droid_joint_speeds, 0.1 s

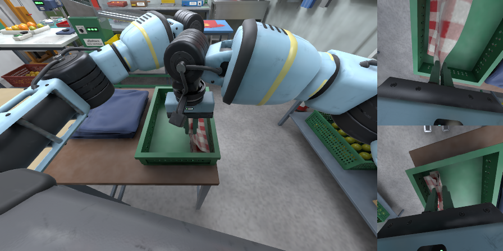R joints 130 2 -87 91 -82 96 -102, 441 62 143, 1 -4 -100, -19 98 -4, 12. L joints 123 14 -77 58 82 -96 53, 664 110 143, 9 -4 -99, -17 98 -5, 5. Torso joints 347. Base. Camera 209 17 443, 63 14 -76, 22 -98 0

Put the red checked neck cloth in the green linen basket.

[-0.09, -0.11, -0.02, -0.07, -0.06, -0.11, 0.04, 0.94, -0.07, 0.09, -0.04, 0.05, -0.04, -0.02, -0.03, 0.97, 0.000, 0.000, 0.000, 0.00]
